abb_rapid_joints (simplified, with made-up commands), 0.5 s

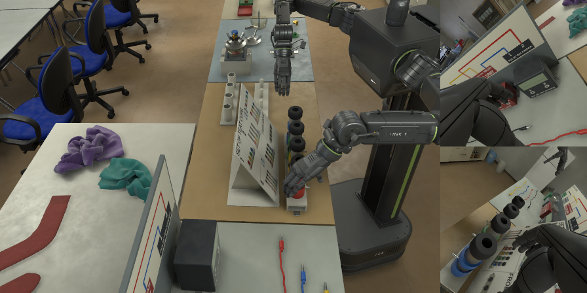R joints 98 63 -98 133 93 -49 -1, 389 -109 274, 0 2 -100, 34 94 2, 76, tips 13 -5 104, 18 83 105, 3 84 106, -10 84 102, -24 84 88. L joints 126 72 -120 88 91 -59 16, 562 441 355, 0 0 -100, -100 0 0, 81, tips 13 10 103, 18 -89 104, 3 -90 105, -11 -90 102, -24 -88 86. Torso joints 764. Base. Camera 893 1071 1140, -14 -73 -67, -96 25 -8
T_ROB_R: MoveAbsJ [98.2,63.0,-98.0,132.6,92.9,-48.8,-0.8], v10, fine, tool0;
T_ROB_R: g_MoveTo 75.9;
T_ROB_R: Set_thumb [12.9,-5.2,104.3];
T_ROB_R: Set_index [17.6,83.2,105.3];
T_ROB_R: Set_middle [3.0,83.6,105.6];
T_ROB_R: Set_ring [-10.4,83.9,101.9];
T_ROB_R: Set_little [-23.6,83.5,88.2];
T_ROB_L: MoveAbsJ [126.0,72.0,-119.8,88.2,90.6,-59.3,16.2], v10, fine, tool0;
T_ROB_L: g_MoveTo 80.6;
T_ROB_L: Set_thumb [12.6,10.3,103.3];
T_ROB_L: Set_index [17.7,-89.0,104.2];
T_ROB_L: Set_middle [3.3,-89.5,105.2];
T_ROB_L: Set_ring [-10.5,-90.1,102.1];
T_ROB_L: Set_little [-23.7,-87.9,85.7];
Set_torso [763.8];
Set_base [0.0,0.0,0.0];

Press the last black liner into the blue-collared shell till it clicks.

Stop;
